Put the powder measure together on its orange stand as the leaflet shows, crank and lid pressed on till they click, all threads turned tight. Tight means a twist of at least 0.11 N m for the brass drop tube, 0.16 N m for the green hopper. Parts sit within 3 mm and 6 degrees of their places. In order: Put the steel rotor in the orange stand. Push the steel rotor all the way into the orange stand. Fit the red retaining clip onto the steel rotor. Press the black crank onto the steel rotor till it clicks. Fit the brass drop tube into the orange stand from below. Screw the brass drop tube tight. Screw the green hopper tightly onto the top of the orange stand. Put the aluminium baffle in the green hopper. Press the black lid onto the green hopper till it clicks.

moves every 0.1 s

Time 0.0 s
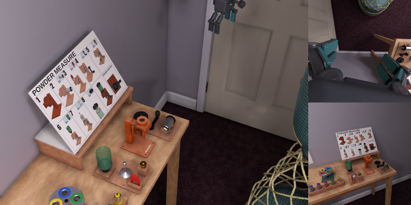C545 R572754628500600500434500425112e651612597

hold
B500500504
B502500516
B504500531
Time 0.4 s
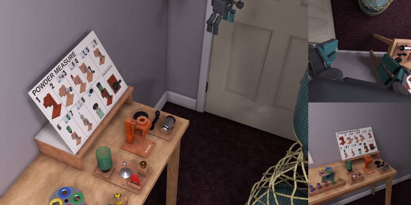C545 R568754624500600500436500423112e649612597

R497501499 B505500545
B506500556
R499499498 B507500564
B508501569
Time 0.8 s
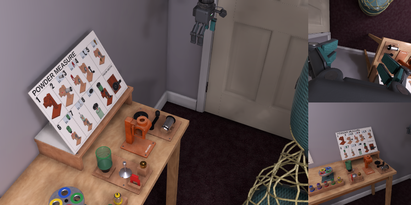C545 R547754604500600500451500413112e633612592

B508501570
B507501566
B507500560
B506500551
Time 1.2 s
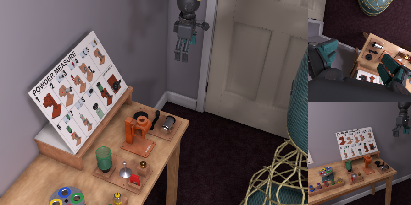C545 R528754579500600501469501405112e614612583

B504500539
R501500501 B503500524
hold
R501500502
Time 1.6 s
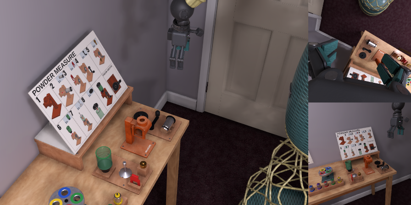C545 R523754570500600501475501403112e608612578

hold
hold
R500500499
hold
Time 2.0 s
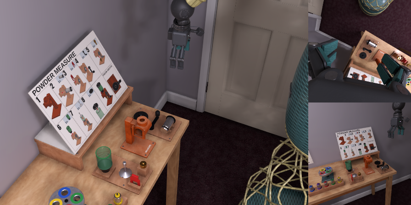C545 R523754571500600500475500403112e608612579

hold
hold
hold
hold
R500502500
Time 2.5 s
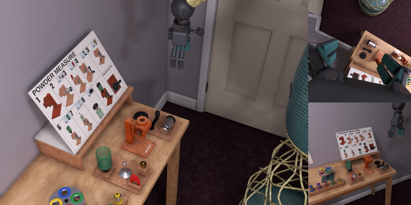C545 R523754571500600500475500403112e608612579

R500506500e500507500
R500513500e501514500
R500519500e501519500
R500523500e498521500
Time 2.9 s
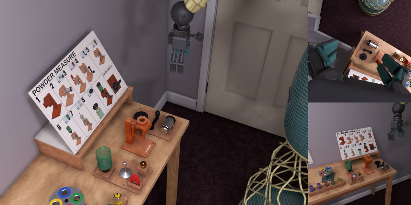C545 R523761571500600500475500403112e608617579

R500525499e497522500
R500524499e498522499
R500521500e500521499
R500519500e501520500
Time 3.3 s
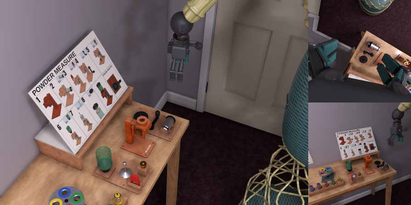C545 R523771571500600500475500403112e607627579

R500519500e501520501
R500520500e501520500
R500521500e500521500
R500521499e500521500
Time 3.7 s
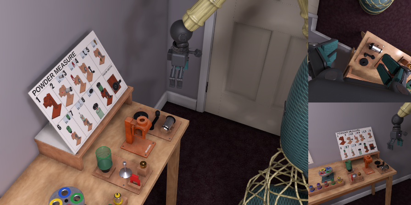C545 R523781571500600500475500403112e607636579

R500520499e500520500
R500519500e500520500
R500519500e501519500
R500517500e502519500
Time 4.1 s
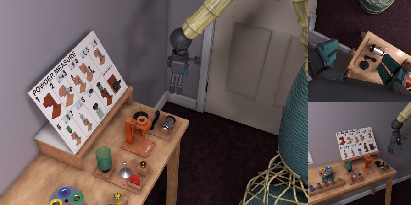C545 R523789571500600500475500403112e607645579

R500512500e505516500
Re504508501
hold
hold
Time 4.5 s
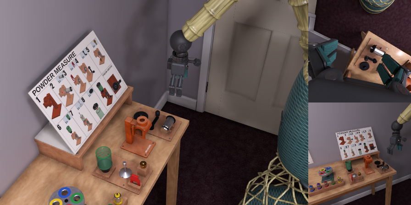C545 R523791571500600500475500403112e608649579

hold
hold
R499501497499495501500
R497502495499489503500
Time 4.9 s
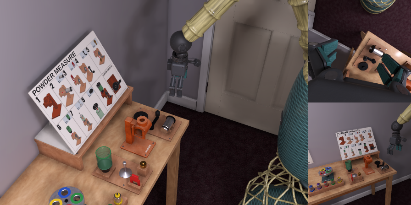C545 R523792570499600500480499402112e608649580

R494503492498482505500
R492503489496476507500
R491503488496472508500
R491504488496471509500
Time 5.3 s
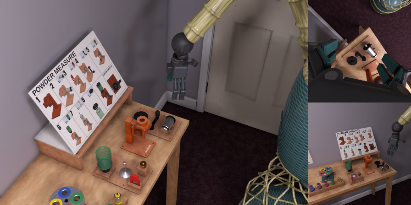C545 R519793565490599493518495402112e607651592

R491504486496471509500
R491504486496470509500
R491504487495470508500
R491504487495471508500
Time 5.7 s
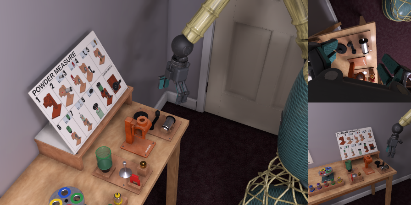C545 R515795559484597480561494421112e604658610

R491503488496472509500
R492503487496473508500
R493503490497478506500
R495502494497485505500
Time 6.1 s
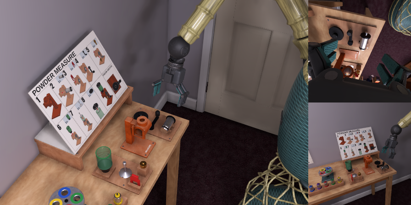C545 R512797555483594469586499449112e599669627

R497501495498491503500
R499500497499495501500
R499500498499497501500
hold
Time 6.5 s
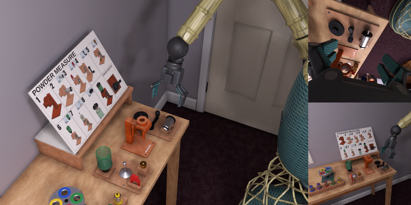C545 R511797554483593466590500456112e598673632

hold
hold
hold
hold
hold
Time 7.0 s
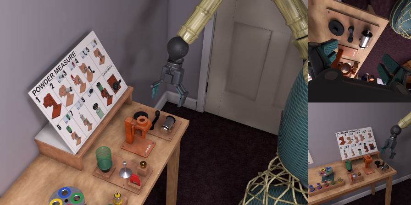C545 R511797554483593466590500456112e598674632

R503512499507499496460
R507524498515499493460
R508532496520500491460e474486436
R510534497521500490460e471492431
